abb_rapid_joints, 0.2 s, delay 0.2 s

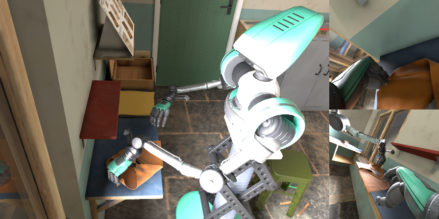R joints -17 43 2 101 118 -55 -78, 372 -218 72, 17 59 -79, 52 63 58, 55, tips 15 12 124, 21 81 126, 4 82 125, -13 82 122, -28 85 109. L joints 35 9 -38 75 -6 -78 60, 582 110 43, 1 0 -100, -90 -43 -1, 0, tips 14 -39 125, 21 -50 126, 4 -49 126, -13 -47 121, -28 -49 110. Torso joints 365. Base. Camera 488 904 1063, -9 -78 -62, -100 6 7
T_ROB_R: MoveAbsJ [-17.4,43.3,1.8,101.1,118.5,-54.7,-78.3], vmax, fine, tool0;
T_ROB_R: g_MoveTo 55.0;
T_ROB_R: Set_thumb [15.3,11.7,124.0];
T_ROB_R: Set_index [21.1,81.5,125.6];
T_ROB_R: Set_middle [3.9,81.9,125.3];
T_ROB_R: Set_ring [-12.9,81.7,121.7];
T_ROB_R: Set_little [-27.6,84.7,109.3];
T_ROB_L: MoveAbsJ [35.1,8.9,-37.8,75.1,-5.5,-78.2,60.3], vmax, fine, tool0;
T_ROB_L: g_MoveTo 0.0;
T_ROB_L: Set_thumb [13.6,-39.3,125.2];
T_ROB_L: Set_index [21.2,-50.1,125.6];
T_ROB_L: Set_middle [3.9,-49.5,125.7];
T_ROB_L: Set_ring [-12.9,-47.0,121.4];
T_ROB_L: Set_little [-27.9,-49.3,109.6];
Set_torso [364.8];
Set_base [0.0,0.0,0.0];

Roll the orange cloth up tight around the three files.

T_ROB_R: MoveAbsJ [-17.5,43.2,1.8,101.1,118.5,-54.7,-78.3], vmax, fine, tool0;
T_ROB_R: g_MoveTo 55.4;
T_ROB_R: Set_thumb [15.5,11.4,124.0];
T_ROB_R: Set_index [21.1,81.1,125.6];
T_ROB_R: Set_middle [4.0,81.3,125.4];
T_ROB_R: Set_ring [-12.9,81.2,121.8];
T_ROB_L: MoveAbsJ [33.4,6.6,-40.1,79.1,-8.3,-81.8,62.2], vmax, fine, tool0;
T_ROB_L: Set_thumb [19.2,-72.4,109.6];
T_ROB_L: Set_index [19.0,-31.4,116.6];
T_ROB_L: Set_middle [4.8,-40.0,120.9];
T_ROB_L: Set_ring [-12.9,-47.7,122.0];
T_ROB_L: Set_little [-27.8,-49.2,109.6];
Set_base [0.1,0.2,0.0];
